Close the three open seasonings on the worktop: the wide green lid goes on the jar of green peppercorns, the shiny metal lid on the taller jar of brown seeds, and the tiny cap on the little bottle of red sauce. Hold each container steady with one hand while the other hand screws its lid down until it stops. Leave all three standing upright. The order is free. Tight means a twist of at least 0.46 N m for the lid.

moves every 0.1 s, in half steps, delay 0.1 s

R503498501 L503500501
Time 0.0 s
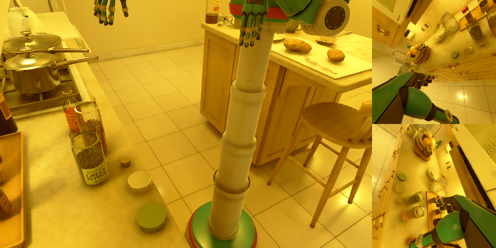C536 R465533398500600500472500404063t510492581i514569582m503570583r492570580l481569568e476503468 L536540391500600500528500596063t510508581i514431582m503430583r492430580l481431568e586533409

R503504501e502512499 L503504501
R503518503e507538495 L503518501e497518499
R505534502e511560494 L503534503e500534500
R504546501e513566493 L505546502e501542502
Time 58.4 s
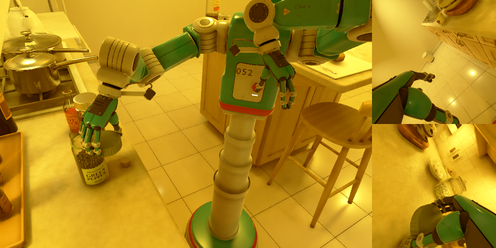C536 R464575343500600500453500412054t510495582i514558583m503560583r492559580l481552572e476564407 L549563365500600500445500583063t510508581i516431582m504430583r493474544l486475540e590523373

R414492564501510502500
R426506554501508502500
R441510542500506500500t501514501m500495499l500499500
R463510528500504500500
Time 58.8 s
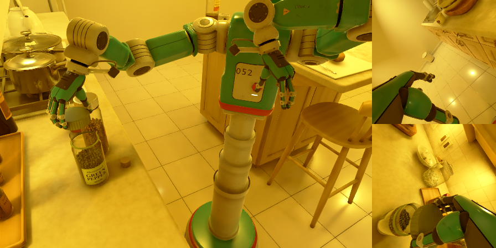C536 R446572356500600500446500416054t510495582i514558583m503560583r492559580l482553572e470562416 L549563365500600500445500583063t510508581i516431582m504430583r493474544l486475540e590523373

R486504514
R500500506
hold
Rt499512502l501499500
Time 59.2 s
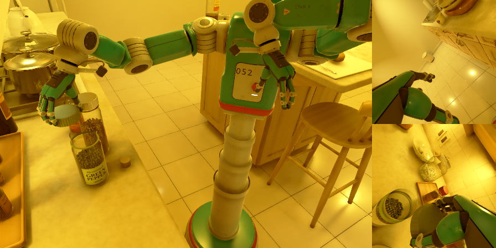C536 R440573360500600500445500417052t511497582i514558583m502560583r492559580l481552572e469562419 L549563365500600500445500583063t510508581i516431582m504430583r493474544l486475540e590524373

hold
Rt498511502i499493500
R504498501t498513502i499492500l500499500
R506498500
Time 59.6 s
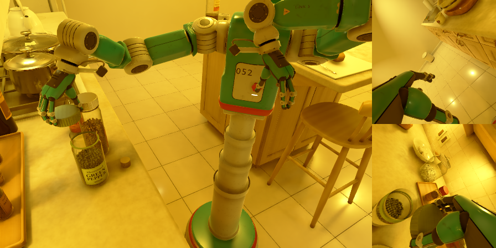C536 R440573360500600500445500417054t510495582i514558583m502560583r492559580l482552572e469562419 L549563365500600500445500583063t510508581i516431582m504430583r493474544l486475540e590523373

Rt499514502
hold
R503500503
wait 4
R519498493
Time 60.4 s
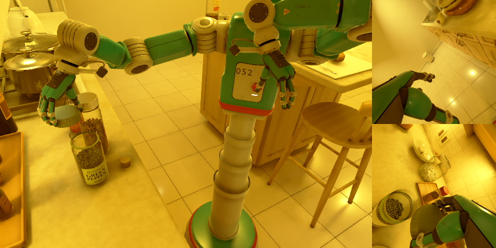C536 R441573359500600500445500417054t510495582i514558583m502560583r492559580l481552572e469562419 L549563365500600500445500583063t510508581i516431582m504430583r493474544l486475540e590523373

R533498484e505498485
R543500476e509500482
R544500476t500513502
R538502480
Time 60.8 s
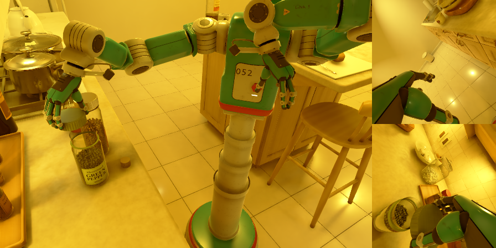C536 R446573356500600500445500417054t510495582i514558583m502560583r492559580l481552572e470562417 L549563365500600500445500583063t510508581i516431582m504430583r493474544l486475540e590524373

R528504488
R515508495
R508508499
R503506503
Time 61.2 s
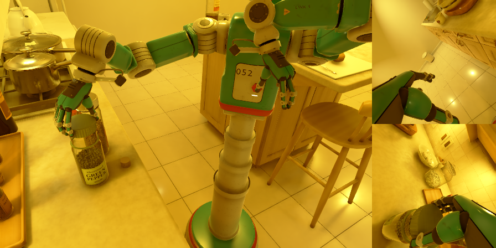C536 R451575352500600500445500417054t510495582i514558583m502560583r492559580l481552572e471563414 L549563365500600500445500583063t510508581i516431582m504430583r493474544l486475540e590524373

R503506503
R503510503
R503512503
R503514503
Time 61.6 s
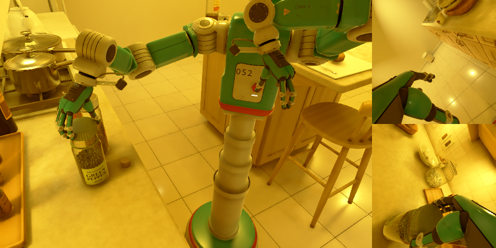C536 R451577352500600500445500417054t510495582i514558583m502560583r492559580l481552572e471565415 L549563365500600500445500583063t510508581i516431582m504430583r493474544l486475540e590524373

R503514503t499510502i499494500m501497500
Rt500503501i500498500m500499500r500499500
Rt500499500i500501500m500501500r500501500l500501500
Rt500498499i500503500m500503500r500504500l500504500
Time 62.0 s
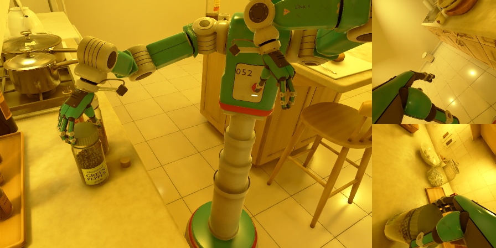C536 R451580352500600500445500417055t510494582i514558583m503560583r492559580l481552572e471566416 L549563365500600500445500583063t510508581i516431582m504430583r493474544l486475540e590524373

Rt500496498i500505500m500505500r500506500l500505500
Rt500489494i500520494m500517495r500517496l500516495
Rt499488493i500518493m500516494l499520490
Rt499494496m500512495r500512496l500516491
